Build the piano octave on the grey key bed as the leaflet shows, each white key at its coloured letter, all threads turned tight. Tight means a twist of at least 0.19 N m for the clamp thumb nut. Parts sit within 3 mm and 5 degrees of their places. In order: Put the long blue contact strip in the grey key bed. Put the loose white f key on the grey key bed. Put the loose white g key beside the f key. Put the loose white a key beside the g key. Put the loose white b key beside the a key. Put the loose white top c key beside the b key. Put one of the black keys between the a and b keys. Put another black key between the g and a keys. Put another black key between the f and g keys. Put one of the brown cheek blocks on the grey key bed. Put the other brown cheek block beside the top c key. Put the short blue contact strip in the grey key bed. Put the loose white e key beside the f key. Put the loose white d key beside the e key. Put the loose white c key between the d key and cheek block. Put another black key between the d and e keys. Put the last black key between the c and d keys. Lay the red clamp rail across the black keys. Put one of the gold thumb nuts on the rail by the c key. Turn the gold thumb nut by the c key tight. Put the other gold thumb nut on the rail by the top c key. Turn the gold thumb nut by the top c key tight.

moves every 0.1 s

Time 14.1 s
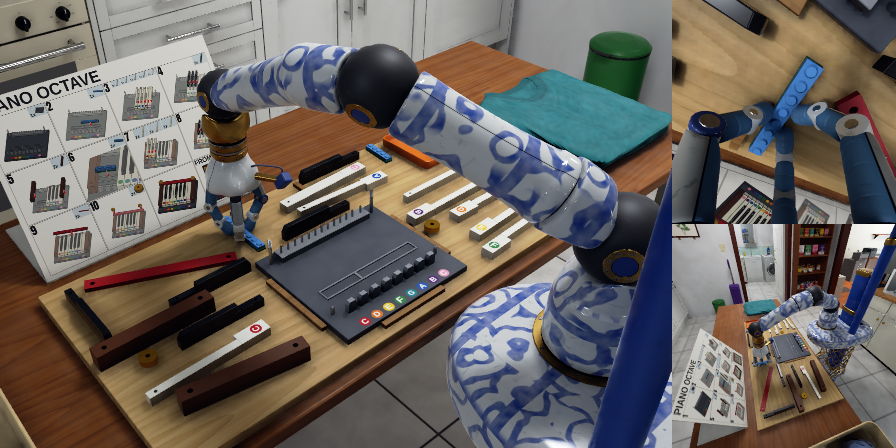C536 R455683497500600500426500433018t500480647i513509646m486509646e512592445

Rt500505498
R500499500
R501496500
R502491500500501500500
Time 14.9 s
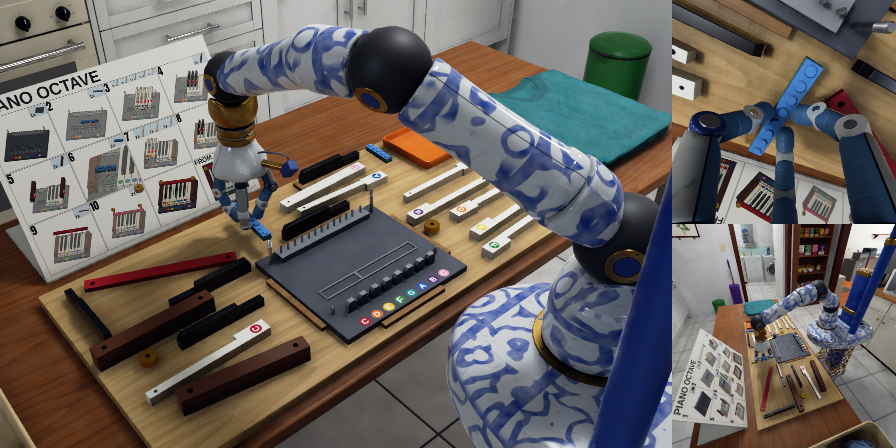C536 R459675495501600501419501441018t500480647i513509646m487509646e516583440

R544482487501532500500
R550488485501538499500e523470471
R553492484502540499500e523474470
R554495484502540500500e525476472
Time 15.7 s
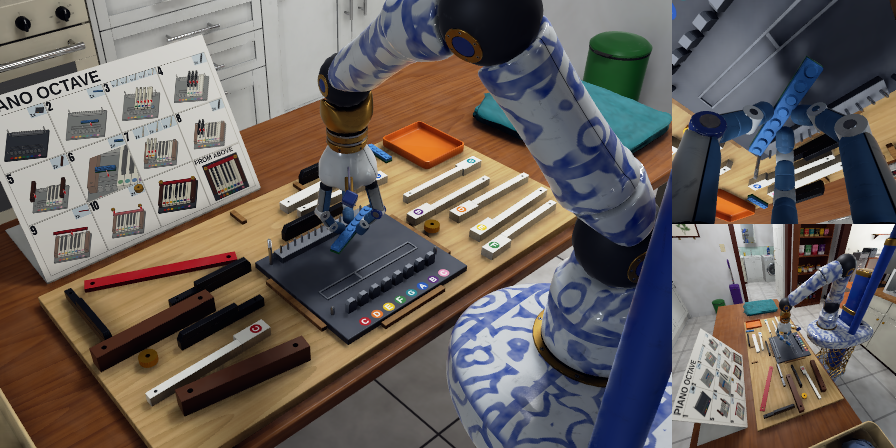C536 R504668481502600507415498553018t500480647i513509646m487509646e537560418

R533513490501525499500e504499487
R523515493501518499500e499502493
R513514497501510499500
R506511499501504500500
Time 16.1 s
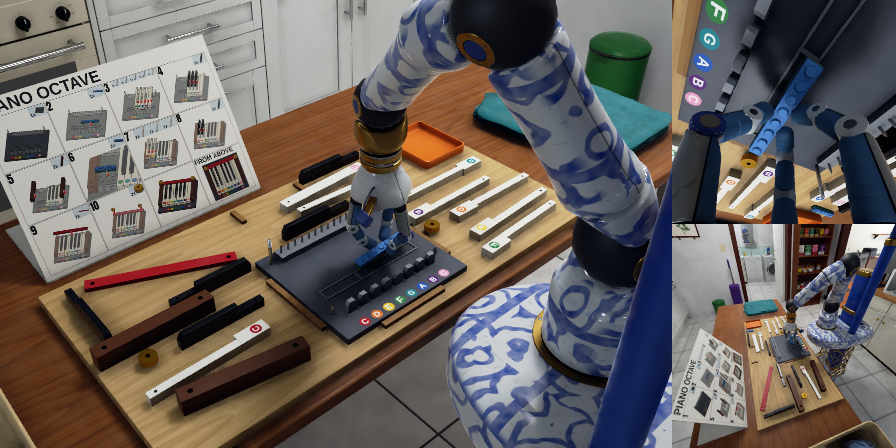C536 R515674477504600507433497574018t500480647i513509646m487509646e538560414

R502506499500501500500
R501502500
hold
hold
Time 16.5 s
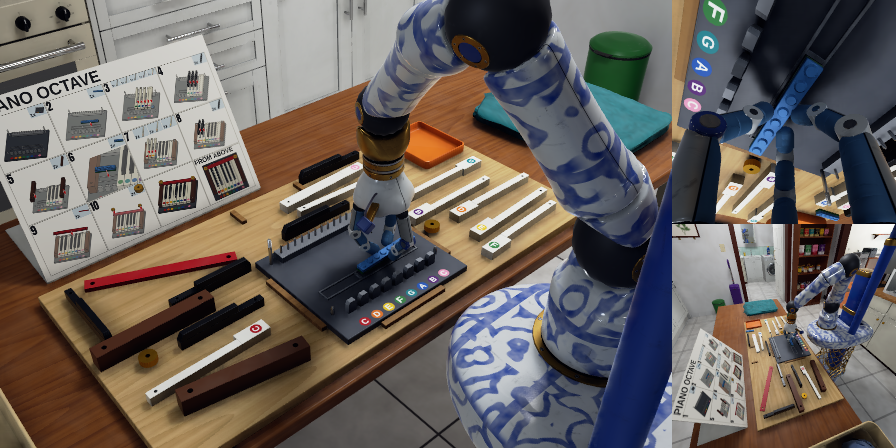C536 R516676477504600507434497575018t500480647i513509646m487509646e537560415

R500501502
R500503504
R500504503
R500504501
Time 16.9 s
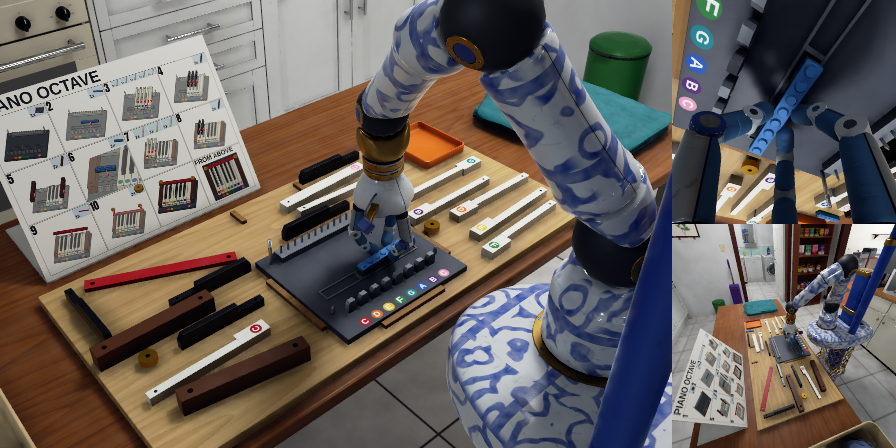C536 R516677478504600507434497575018t500480647i513509646m487509646e536561416

R501502499
R501501499
R500501499
R498501499
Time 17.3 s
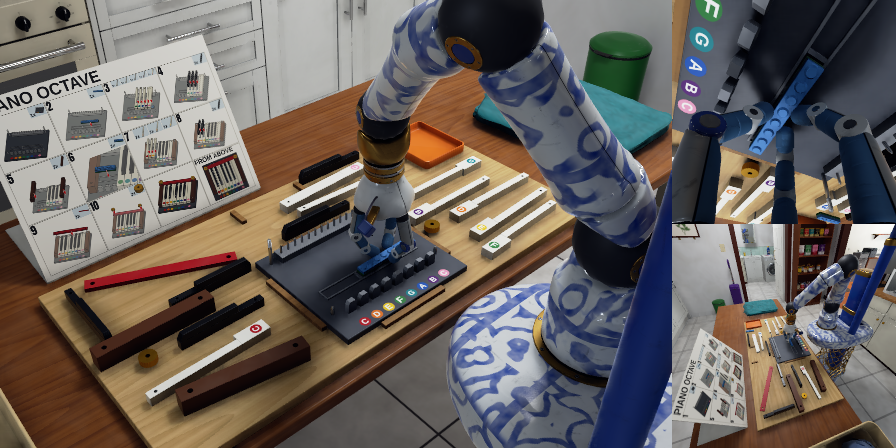C536 R516678478504600507434497575018t500480647i513509646m487509646e536561416

R498501499499500501500
hold
R500501501498500501500
R500501500497501500500
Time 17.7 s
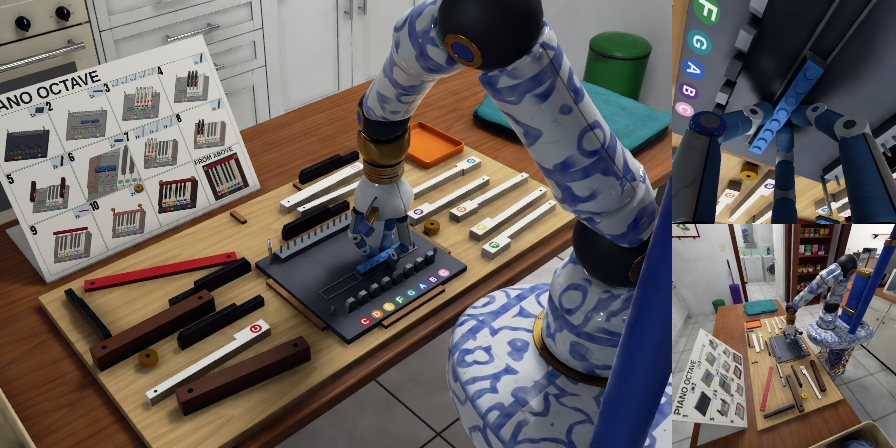C536 R516678478502600506434497575017t500480647i512509646m487509646e536561418

R500500500497500499500
R500500500498500499500
hold
R501500499499500500500
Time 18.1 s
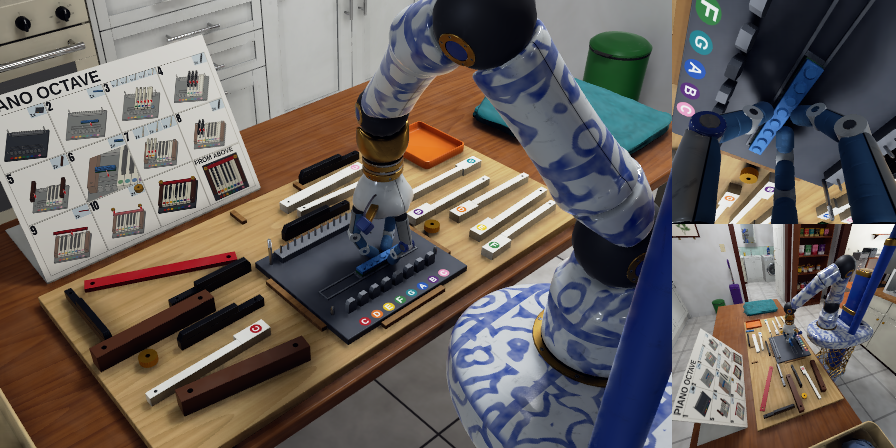C536 R516679478503600502434500575017t500480647i512509646m487508646e535562419

hold
R500500500
Rt500504499i499497499m502498499
Rt500501500i500499500m501499500
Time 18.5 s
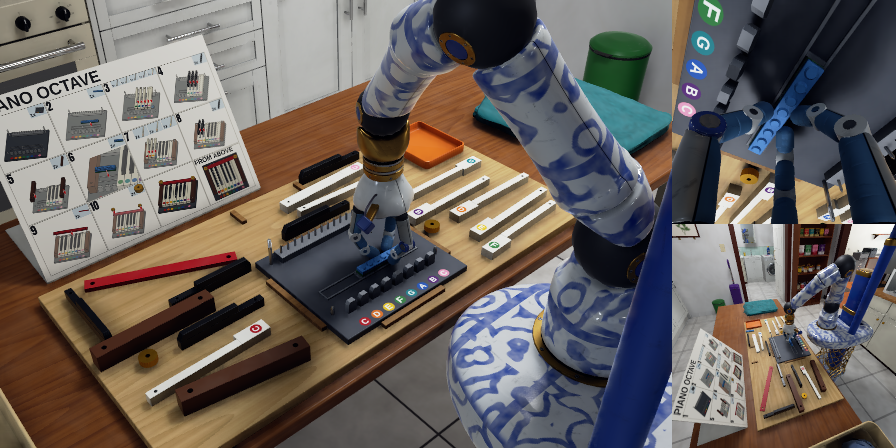C536 R516679477503600502434501575017t500480647i512509646m487509646e535562419

Rt500499500i501500500m499500500
Ri501501500m499501500
Rt500498500i502501500m498501500
Rt500498500i503501500m497501500
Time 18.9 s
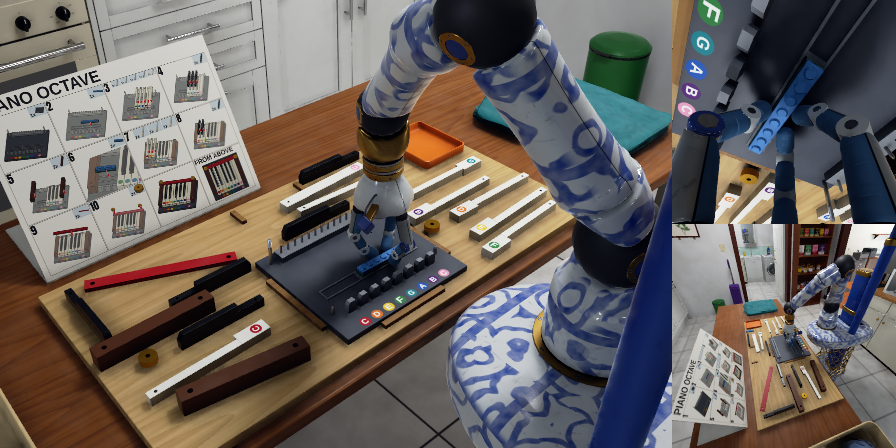C536 R516679477503600502434501575021t500478647i513510646m486509646e535562419

Rt500495499i506503500m494503500
R500500500t500497499i506503500m494503500
Rt500499500i506502501
Rt500501500
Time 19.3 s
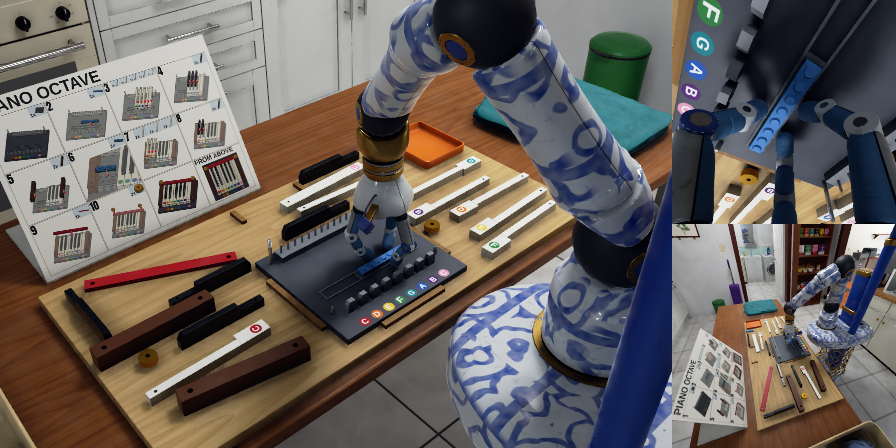C536 R516679477503600502434501575032t500475647i519512646m480512646e535562419

Rm498500500
hold
hold
R500499500
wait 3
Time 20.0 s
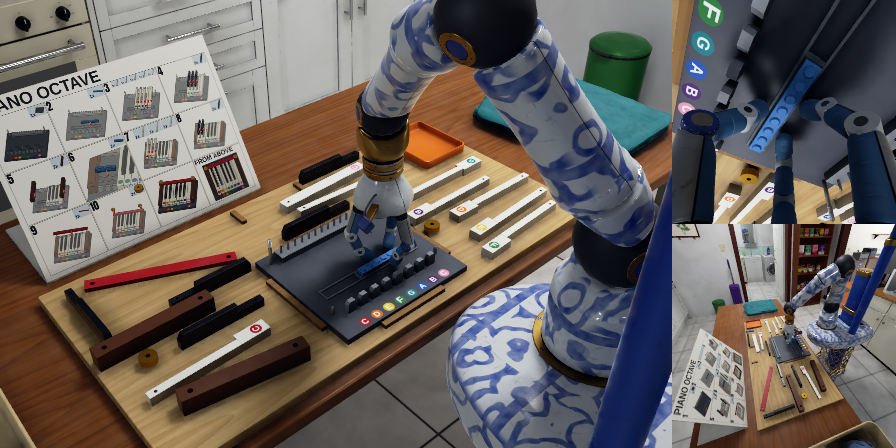C536 R516678477503600502434501575033t500476646i521512647m479512646e535562419

R502494501
R505489503
R514487506
R524486510t500503500i498498500m502499500
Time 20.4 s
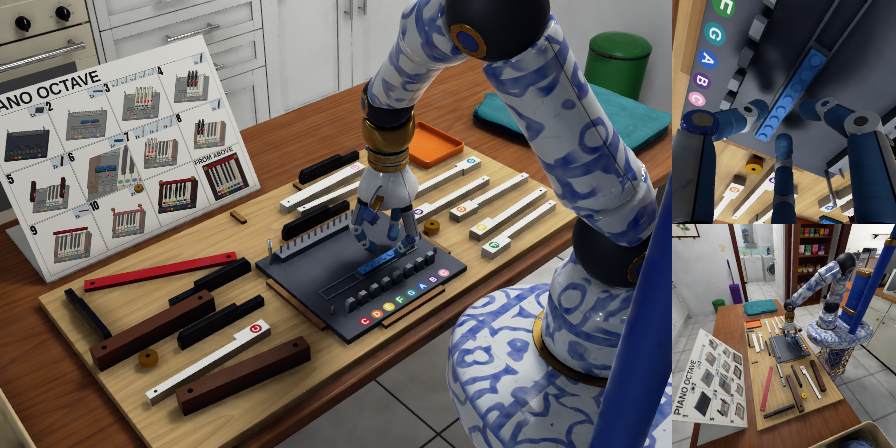C536 R517675478503600502434501575033t500476646i521512647m479512646e539559419

R534488515499499501500t500502499i497498499m502499499e518489510
R542492519t500504499i494496498m505497499
R549496522500499500500t500500501i499500500m500500501
R554498524500499500500t500503499i497498498m503498499
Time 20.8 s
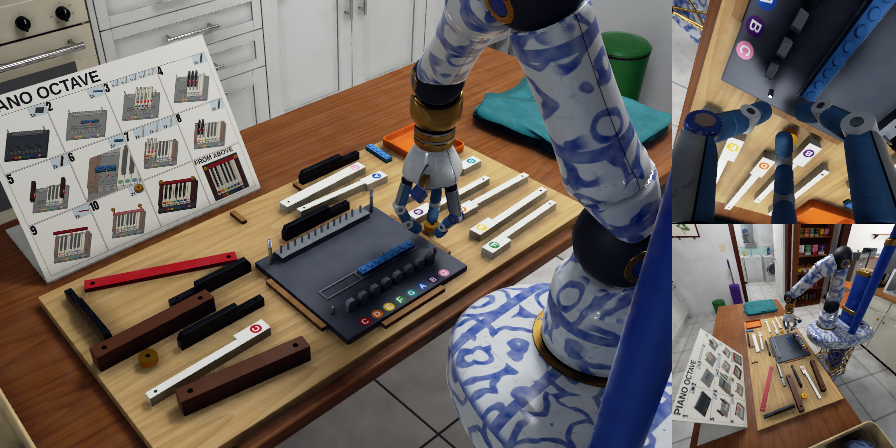C536 R537671486501600501433500574025t500479646i517510646m482510646e548554425

R554499524500499500500t500500501i502501501m499500501
R553500524500499500500e510498524
R550502523500499500500e505501524
R545504521e503503525
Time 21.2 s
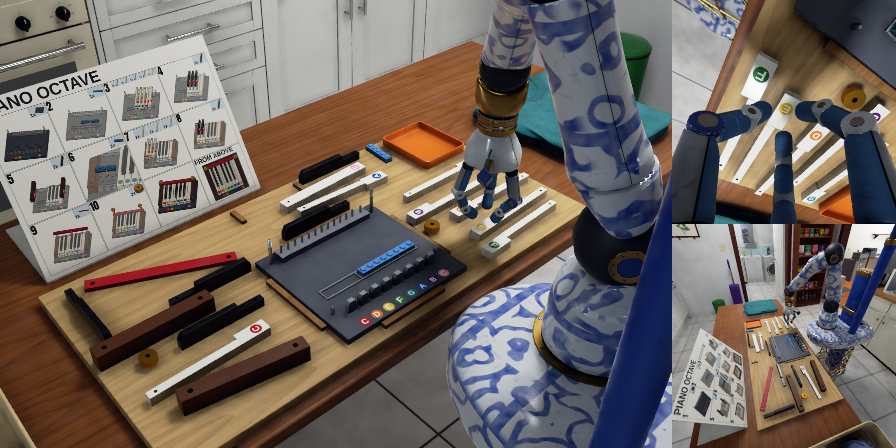C536 R560671496500600500432500573027t500479647i518510646m481510647e555552436

R537507517500499499500e500505524
R528509513e498506522
R518510508e497506517
R509509504e497505511
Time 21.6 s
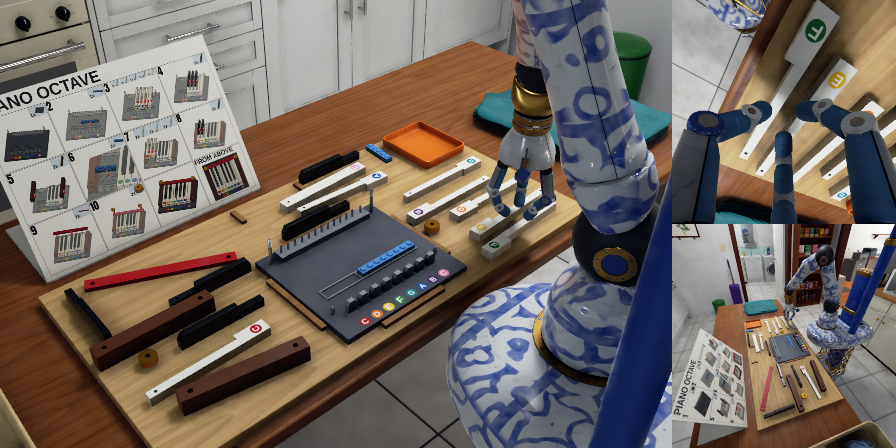C536 R573675501500600500431500572027t500479647i518511646m481510647e555555446

R503505501e498503506
R500502500500500500500e499501502
R500500500
hold
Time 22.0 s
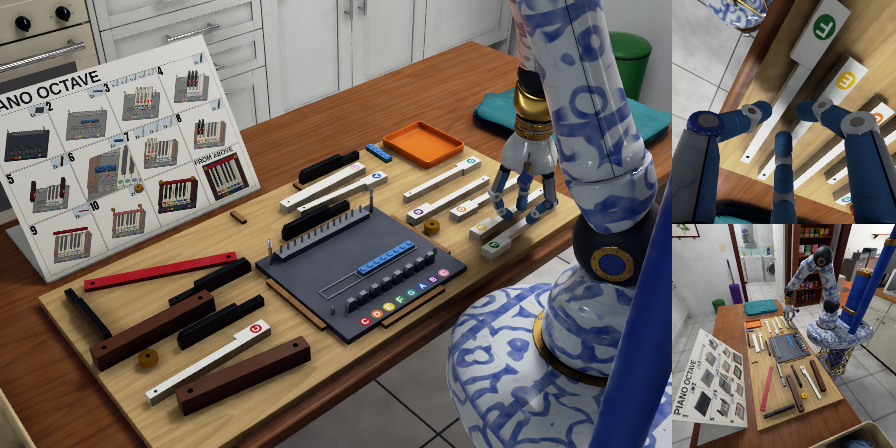C536 R574676501500600500431500573027t500479647i518511646m481510647e555555447

hold
hold
R501505500
R501510501
R501511501501500500500
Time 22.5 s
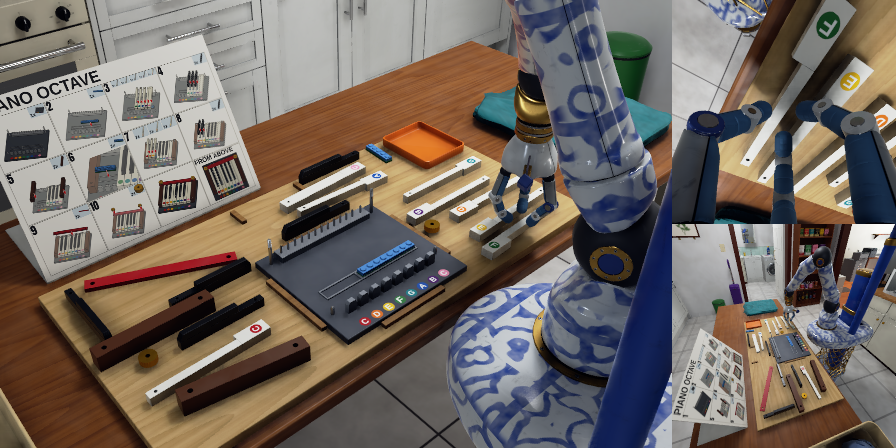C536 R574678501500600499431500573027t500479647i518511646m481510647e554556449

R501510500
R500507500
R499504500
R499502500
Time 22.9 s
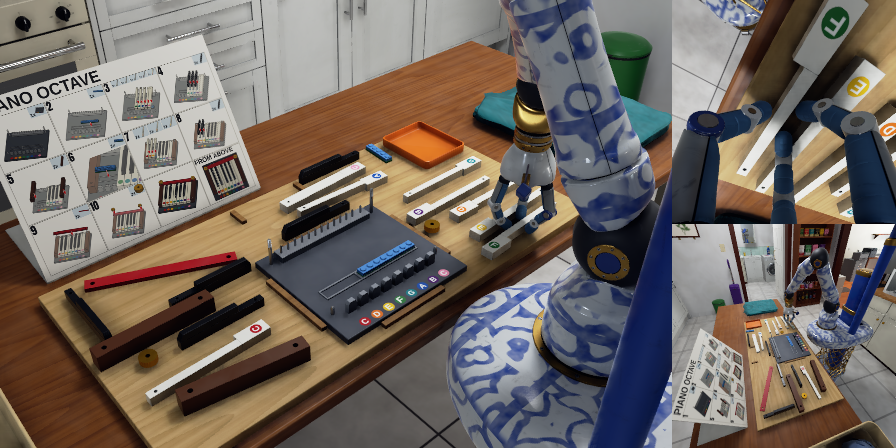C536 R574682501500600500431500573027t500479647i518511646m481510647e553557451

hold
hold
Rt500503500i498499500m503499500
Rt500506500i496498500m505498500
hold
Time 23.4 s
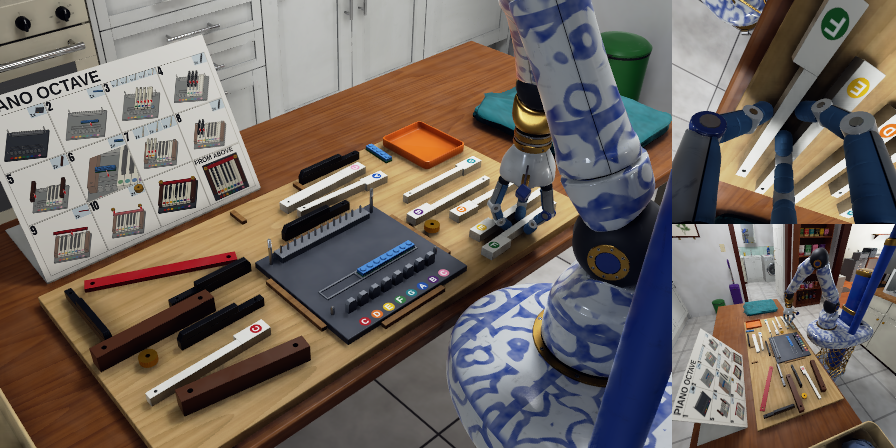C536 R574682501500600500431500573023t500481647i517510646m483510647e553558452

Rt500506500i496498500m505497500
Rt500501500i496498500m505497500
Rt500502499i499499500m503498499
Rt500506497i496497497m505497497
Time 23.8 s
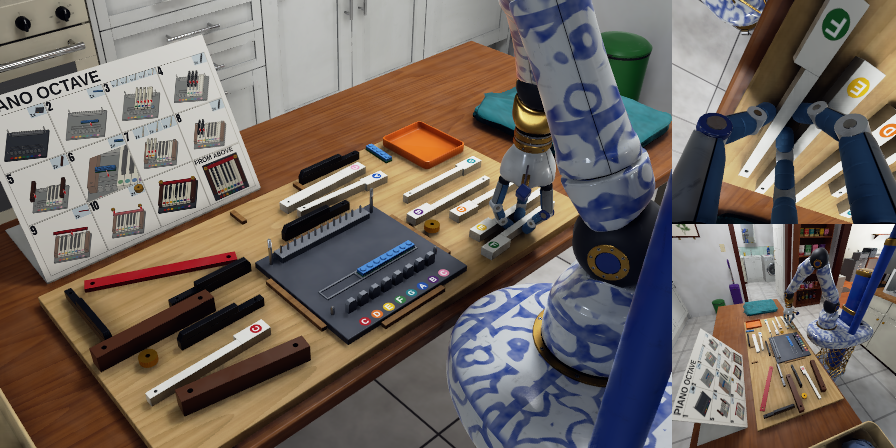C536 R574682501500600500431500573018t500483648i514509647m486509648e553558452

Rt500510496i493495496m508494495
Rt500509496i493495496m507494496
hold
Ri497494498m503494498
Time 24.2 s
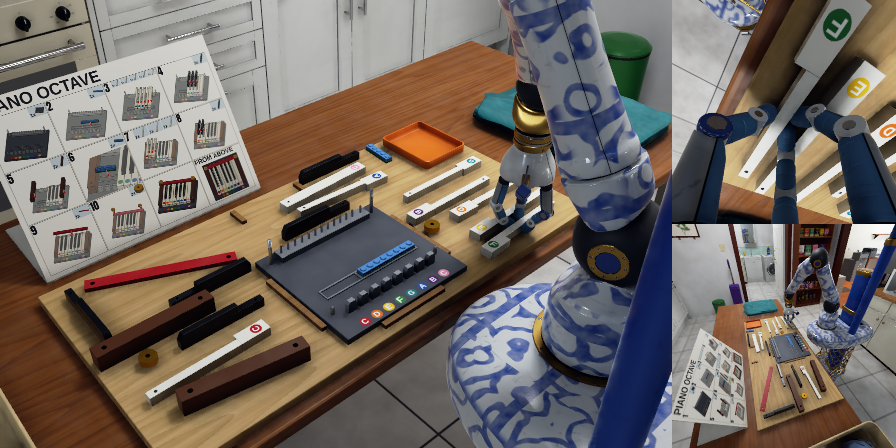C536 R574682501500600500431500573013t500484647i511508645m490509646e553558452

hold
hold
R500495500m502493497
R498491499500499500500
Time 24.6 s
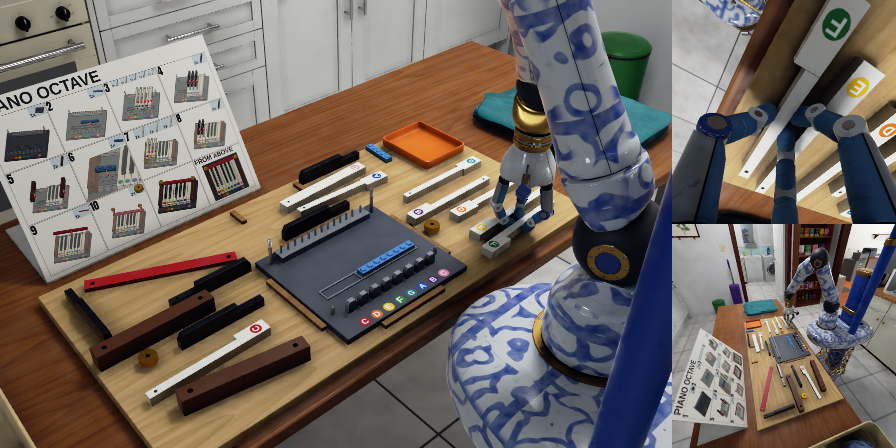C536 R574681501500600500431500573013t500484647i511508645m490508646e554557451

R493486497500496500500
R486482494500491499500t500509496i498494498m502494498
R476482489500485499500
R466484485500480500500e507491473
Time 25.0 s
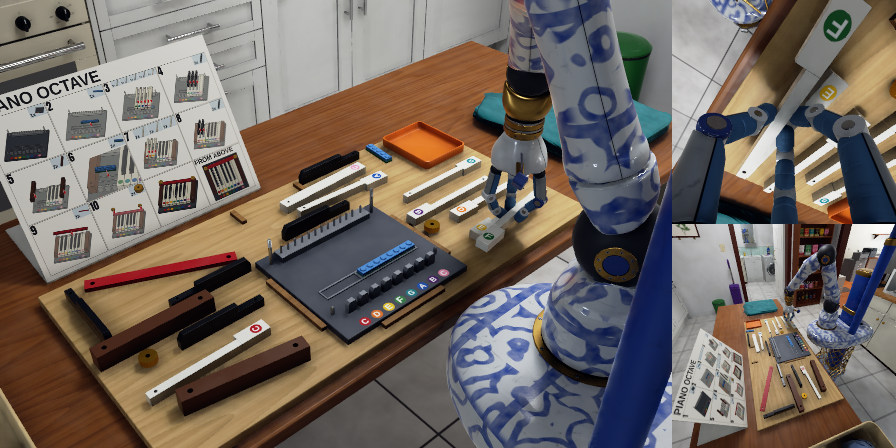C536 R568674499501600501422500562013t500484647i511508645m489508645e556553442

R458488482500475500500i499494498m501494498e507493476
R453492480500472499500
R451494479500471499500
R450496479499470500500
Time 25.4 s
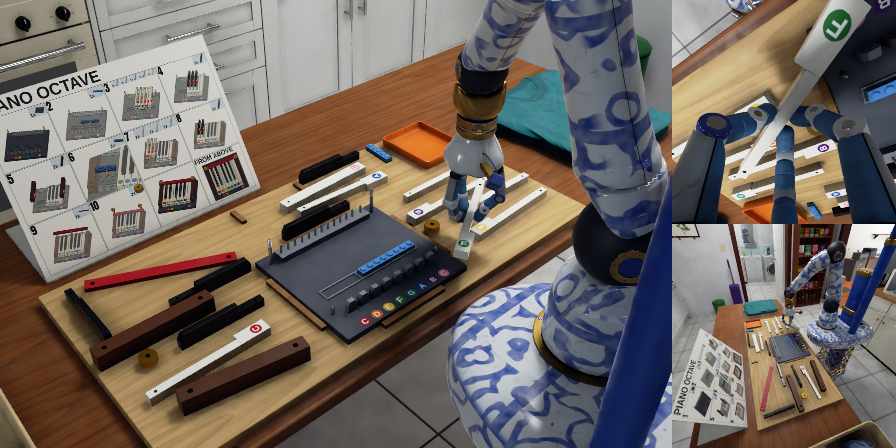C536 R547670491502600502403501526013t500484647i511508645m489508645e558551432

R450498479499470500500
R450499480500470500500
R450499479500470500500e485505491
R451500479499470500500e482507491
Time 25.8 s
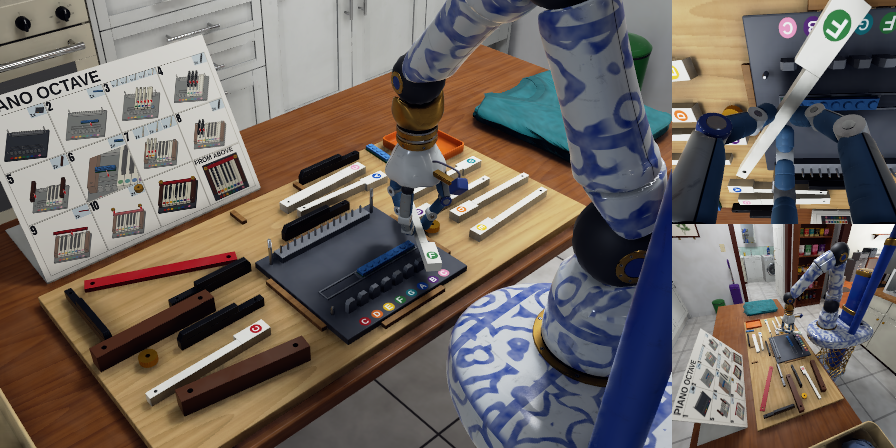C536 R528669484503600502401503486013t500484647i511508645m489508645e554552428

R454500481499472500500
R459500484500475500500
R466500487500480500500
R473501489500485500500
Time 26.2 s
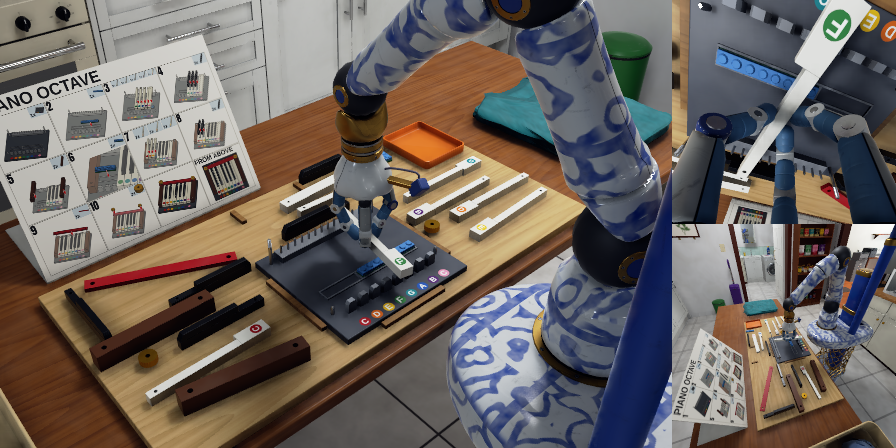C536 R506669475503600503417504445013t500484647i511508645m489508645e546555426

R481502493500489501500
R489502496499493501500
R496502498499497500500
hold
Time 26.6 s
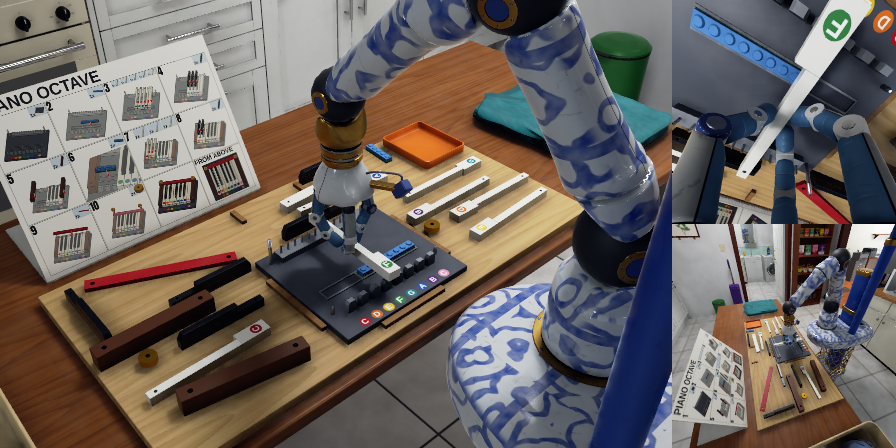C536 R501671473503600503424504436013t500484647i511508645m489508645e543557426

R499499500500500501500
hold
R500500500500500500500
R500502500501499498500
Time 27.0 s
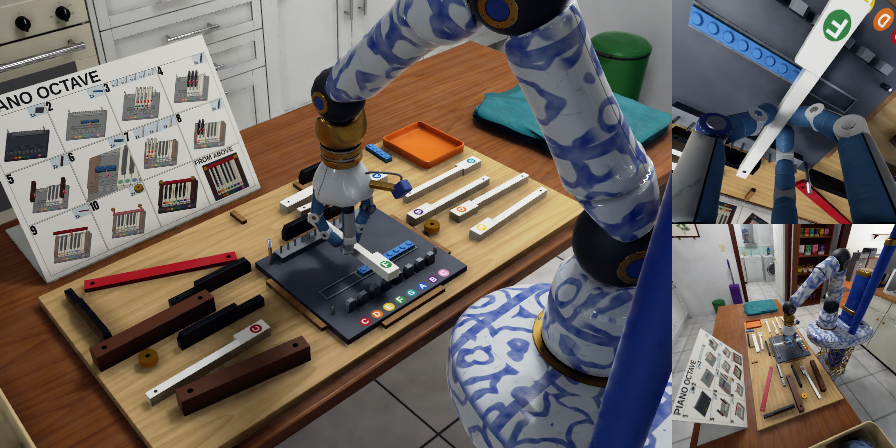C536 R500671473503600503424504435013t500484647i511508645m489508645e543556426

R500504500502498497500t500510495i500494499m500494499
R499505500502499497500
R500505501
R500504501
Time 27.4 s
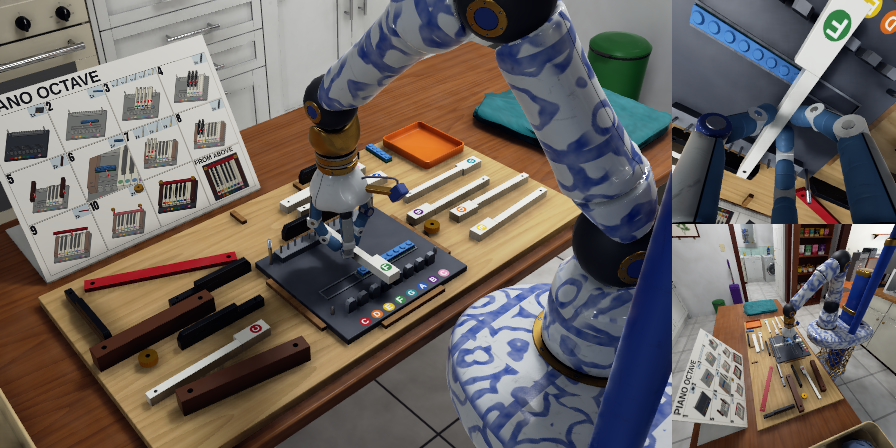C536 R500673473507600505425508434013t500484647i511508645m489508646e541558425

hold
hold
R500500499
R501500499
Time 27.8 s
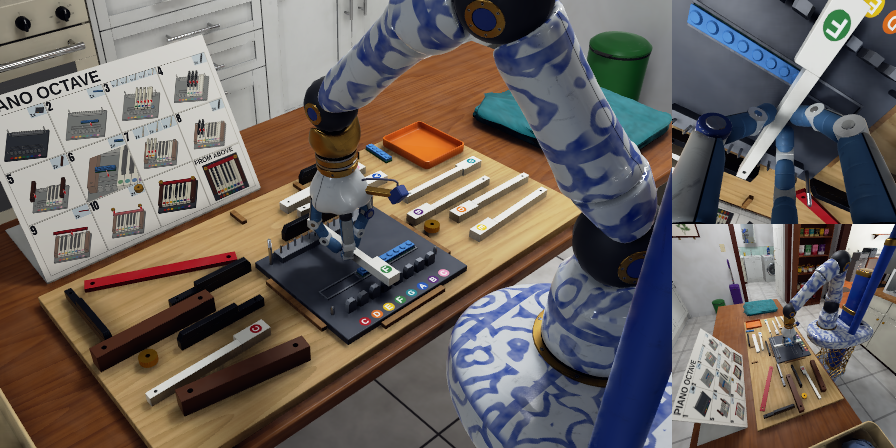C536 R500673473506600505425508434013t500484647i511508646m489508646e540558425

R501501500
R501502501
R500503500
R499503500
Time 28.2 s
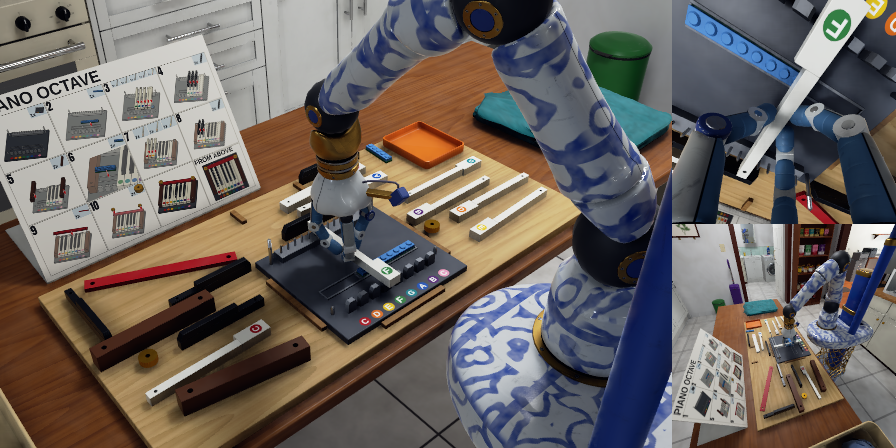C536 R501674473506600505425508434013t500484647i511508646m489508646e540558426

R499504500t500509497i495496497m506496497
R500504500
R500503500
R500502500
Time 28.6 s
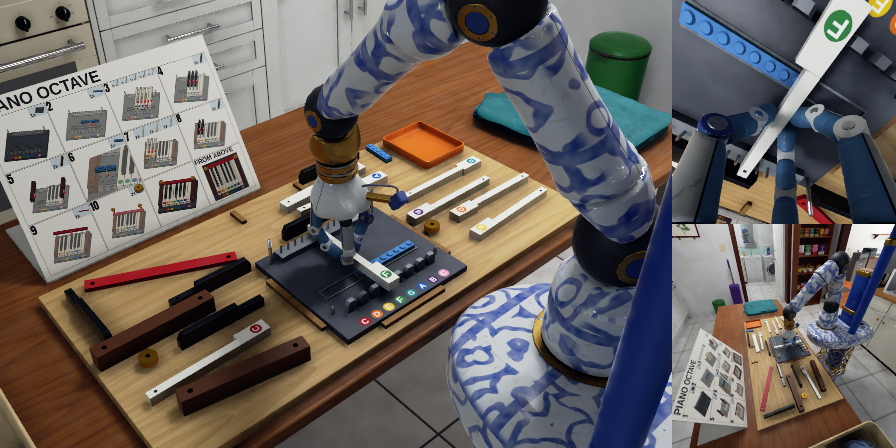C536 R500676473507600505425508434012t500484647i510508645m490508645e539559426

Rt500508496i496495497m504494497
hold
hold
Rt500505498i498497499m502497499
Rt500501500i500500501m501500500
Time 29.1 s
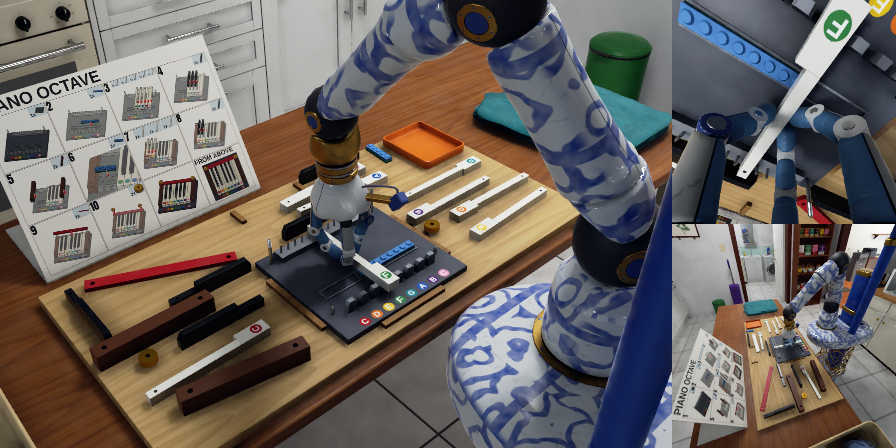C536 R500676473506600505425508434012t500484647i510508645m490508645e539559426

Rt500499500i501501500m499501500
Rt500499500i502501500m498501500
Rt500498500
Rt500498500i503501500m497501500
Rt500496500i503501500m497501500
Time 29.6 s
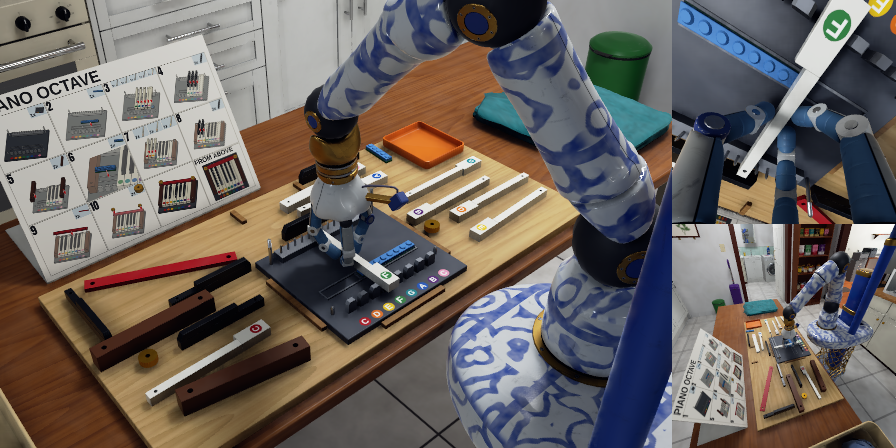C536 R500676473506600505425508434017t500482648i512510645m489510646e539559426

Rt500497499i503501500m497501500
Rt500499499i503500501m496500501
Ri503500501
Rm497500501
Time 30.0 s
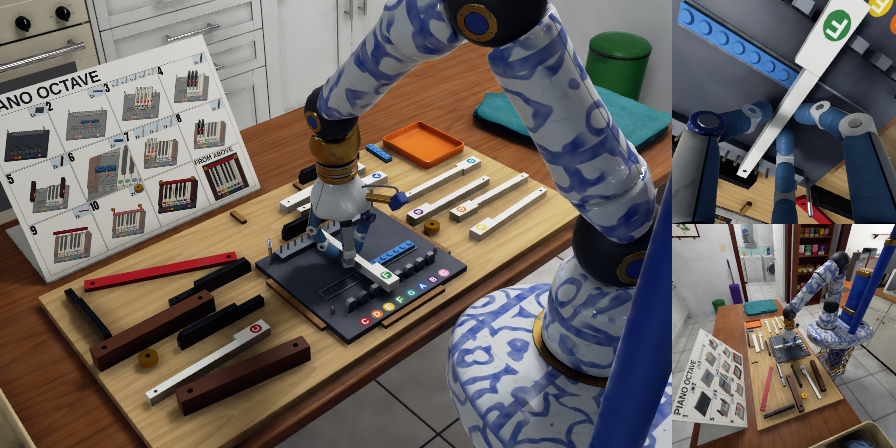C536 R500676473506600505425508434023t500479647i515510646m485510646e539559426

hold
R499500500
R499500499
hold
Ri501500500
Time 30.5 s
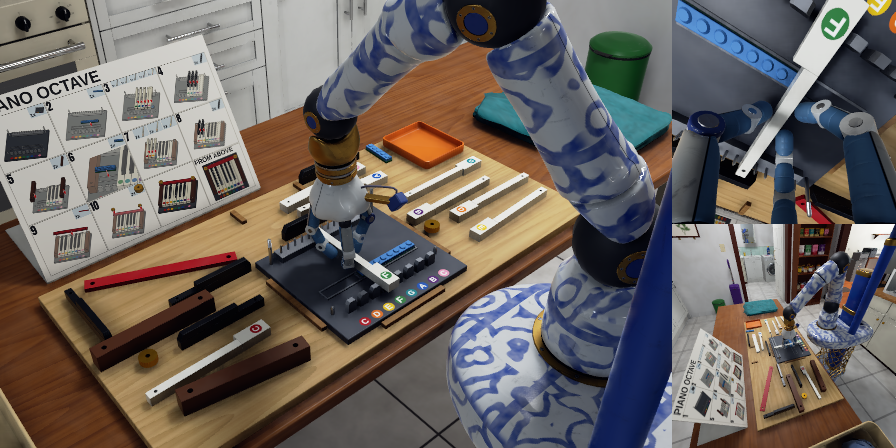C536 R500676473506600505425508434025t500479647i517510646m483510646e538559426

hold
hold
R500494500
R501488501
R505484507500504501500
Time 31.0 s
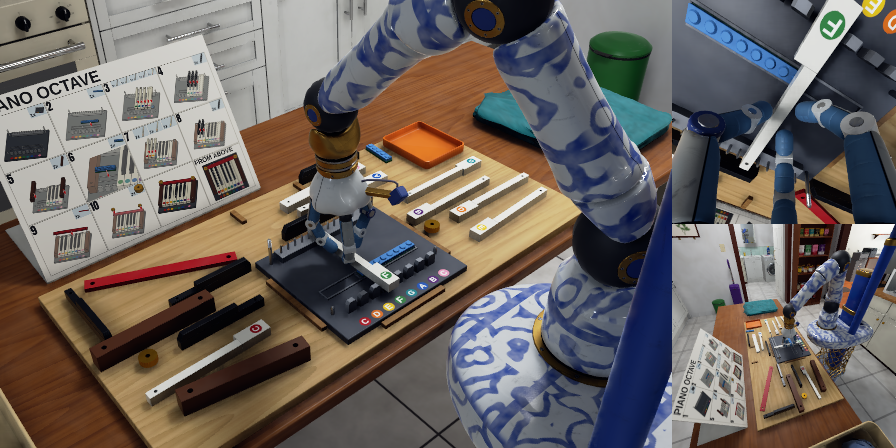C536 R500673473506600505425508434025t500479647i518510646m483510646e540558426

R509483514500510501500t500499500i501500500m498500500e508495500
R516487525500518501500
R522492535500524501500
R527496543501529502500
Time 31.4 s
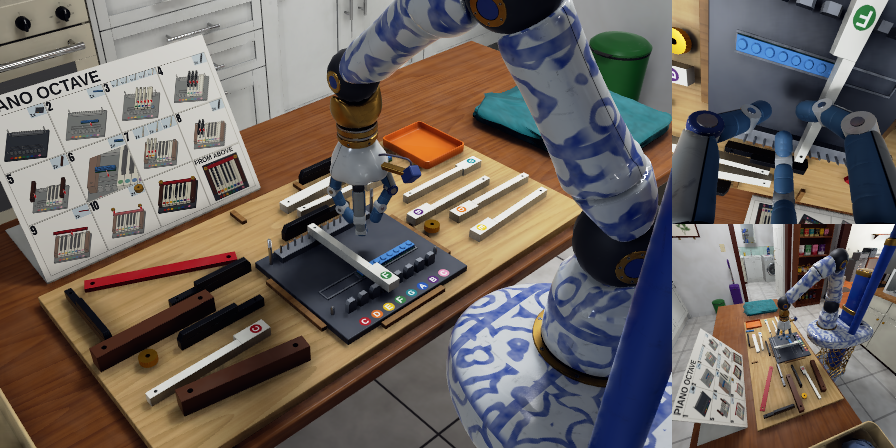C536 R509668486505600503408506460027t500478647i518510646m481510647e543557428

R529498545501531502500
R530499547500532502500e491508519
R530500547500532502500e489510521
R529500546501532502500e489511525
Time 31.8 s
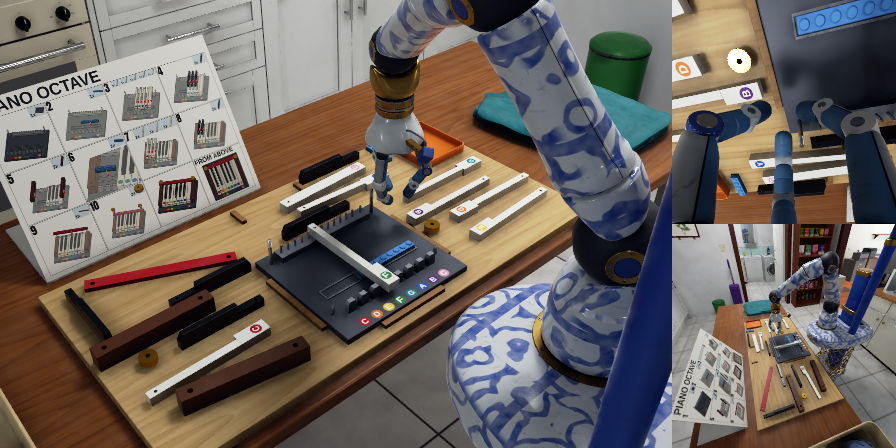C536 R523667506503600501400503509027t500478647i518510646m481510647e540560437

R530500547501531502500e489513528
R530501547500532501500
R529503546500532501500
R527506543500529502500
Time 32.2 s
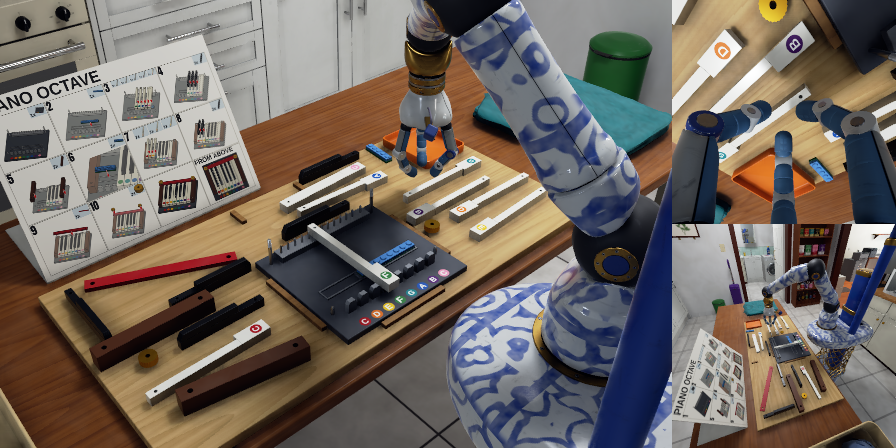C536 R536668526501600500416501554027t500478647i518510646m481510647e536567451

R524509538500525502500
R519512529501520501500
R513514520501514500500e495517519
R507513512501508500500
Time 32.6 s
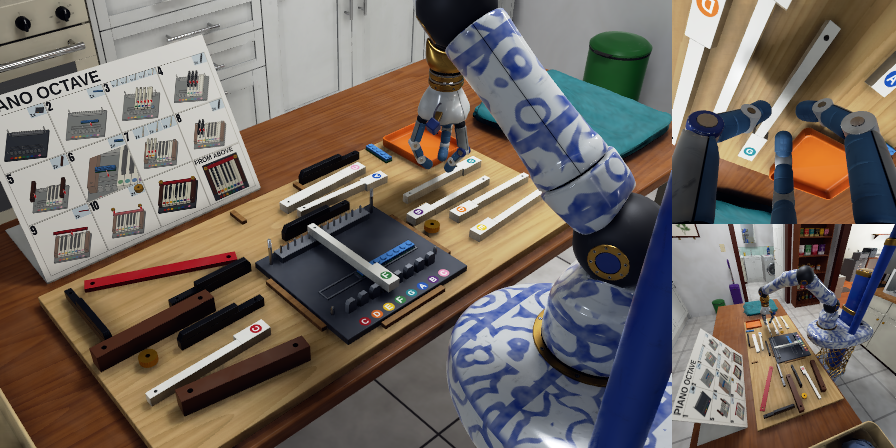C536 R544674537500600499434501575027t500478647i518510646m481510647e535575464

R503510505
R501505501500501500500
R500502500
hold
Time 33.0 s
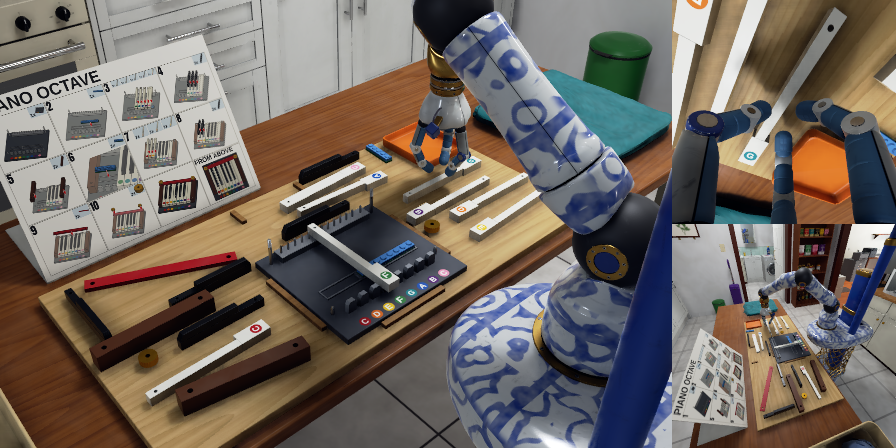C536 R544676538500600499435501576027t500478647i518510646m481510647e535577466

hold
R500504499501499500500
R500509499
R500511500
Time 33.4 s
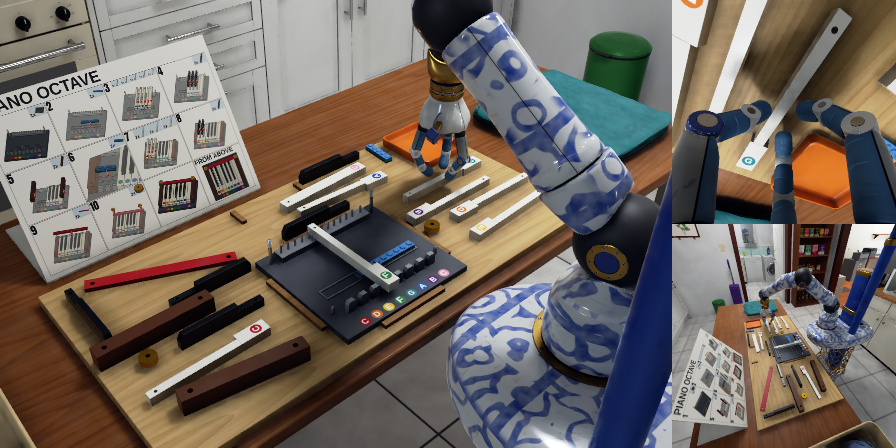C536 R544679538500600500435500576027t500478647i518510646m481510647e534578466

R500510501
R500507500
R500504499
hold
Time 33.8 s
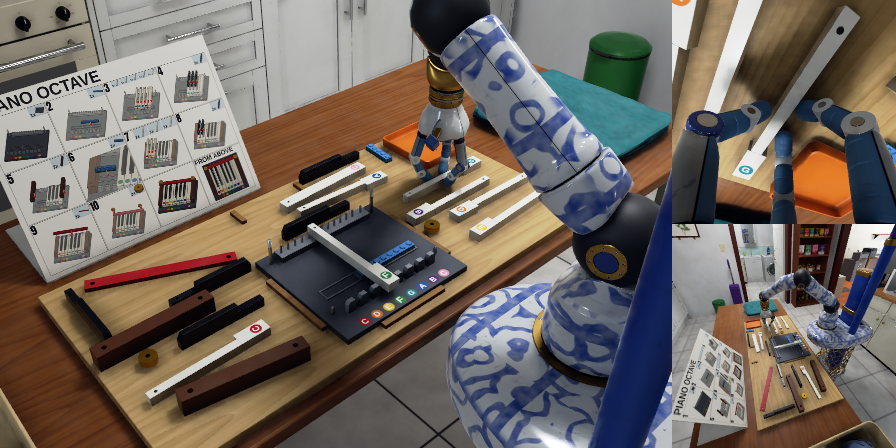C536 R544682538500600500435500576027t500478647i518510646m481510647e534579467

hold
Rt500504500i498499500m503499500
Rt500506500i493496500m504498500
Ri496498500m504498500
Rt500506500i496498500m504498500
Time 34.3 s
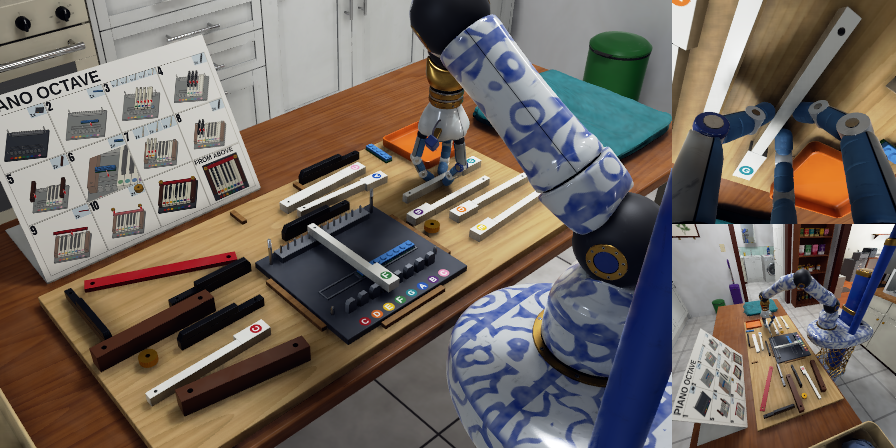C536 R544682538500600500435500576020t500482647i515509647m484509647e534579467

Rt500501499i495497500m505498500
Rt500503499i498498499m502499499
Rt500506497i494496497m505496497
Rt500509496i493495495m506495496
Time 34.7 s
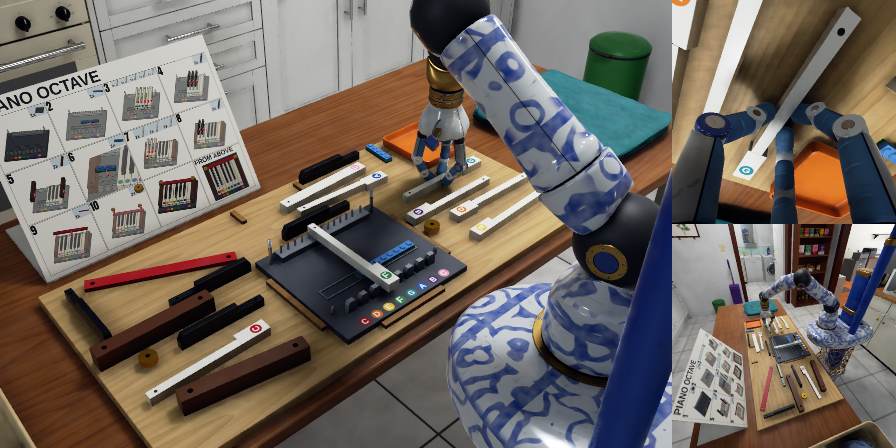C536 R544682538500600500435500576017t500483647i513508647m487509647e534579467

hold
Rt500509497i494494497m506495497
Rt500508497
R500500500i496494497m505494497
